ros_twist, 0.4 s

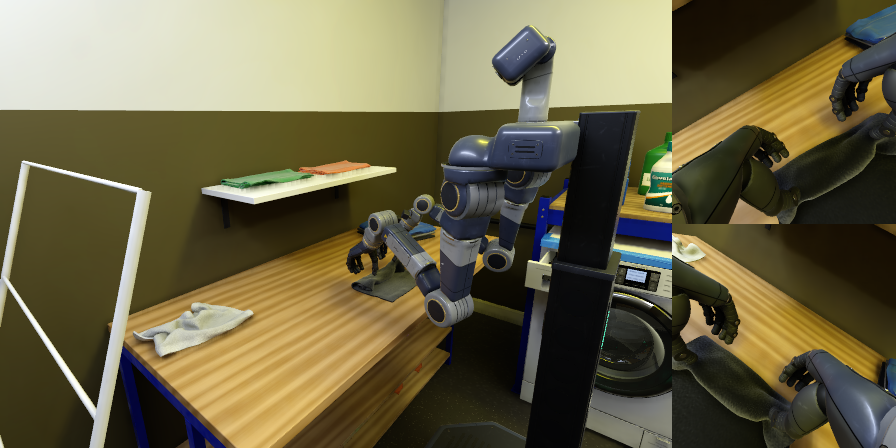R 488 -99 863, -6 21 -98, 99 16 -2, 38, tips 16 23 123, 21 75 125, 4 77 125, -12 76 122, -28 77 109. L 482 40 862, -4 -21 -98, -100 5 3, 44, tips 15 -18 124, 21 -76 125, 4 -78 125, -13 -76 121, -28 -78 109. Base. Camera -195 950 1354, 64 -72 -28, -75 -66 -3

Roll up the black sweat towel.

right_twist: {linear: {x: 0.007, y: 0.005, z: -0.040}, angular: {x: -0.03, y: 0.18, z: -0.03}}
right_gripper: {position: 0.041}
right_thumb: {thumb_x: -0.002, thumb_y: -0.011, thumb_z: 0.003}
right_index: {index_x: 0.000, index_y: 0.001, index_z: 0.002}
right_middle: {middle_x: 0.000, middle_y: -0.006, middle_z: 0.000}
right_ring: {ring_x: 0.000, ring_y: -0.003, ring_z: 0.000}
right_little: {little_x: 0.002, little_y: 0.001, little_z: 0.000}
left_twist: {linear: {x: 0.022, y: 0.000, z: -0.041}, angular: {x: 0.01, y: 0.18, z: -0.12}}
left_gripper: {position: 0.041}
left_thumb: {thumb_x: 0.000, thumb_y: 0.006, thumb_z: 0.003}
left_index: {index_x: 0.000, index_y: 0.001, index_z: 0.001}
left_middle: {middle_x: 0.001, middle_y: 0.006, middle_z: -0.001}
left_ring: {ring_x: 0.000, ring_y: 0.000, ring_z: 0.000}
left_little: {little_x: 0.000, little_y: 0.003, little_z: 0.000}
cmd_vel: {linear: {x: 0.001, y: 0.000}, angular: {z: 0.000}}
